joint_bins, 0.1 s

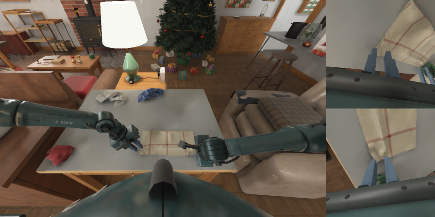R joints 70 46 -110 129 -150 76 8, 360 -152 795, 41 0 -91, 91 0 41, 18. L joints 88 46 -123 113 -93 36 83, 377 117 797, 0 -42 -91, 34 -85 40, 18. Torso joints 389. Base. Head 0 45. Camera 111 0 1320, 71 0 -71, 0 -100 0

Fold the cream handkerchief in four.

131 130 131 133 133 132 127 41 131 132 129 131 132 132 125 41 128 128 128 128 128 128
